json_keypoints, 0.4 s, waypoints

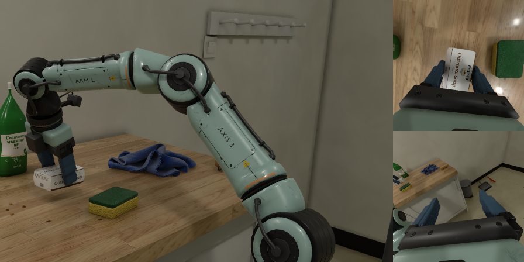R 244 -45 184, 39 85 -36, 89 -45 -9, 94. L -95 713 63, 34 11 -94, -1 -99 -12, 63. Camera -742 -120 409, 79 58 -23, 60 -80 7
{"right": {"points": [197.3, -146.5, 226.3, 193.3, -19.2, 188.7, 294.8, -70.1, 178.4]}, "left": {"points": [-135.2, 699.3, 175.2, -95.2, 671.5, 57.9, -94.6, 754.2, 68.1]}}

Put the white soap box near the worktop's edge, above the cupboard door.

{"left": {"points": [-16.8, 611.4, 193.2, 23.4, 586.4, 76.2, 23.9, 663.4, 85.7]}}
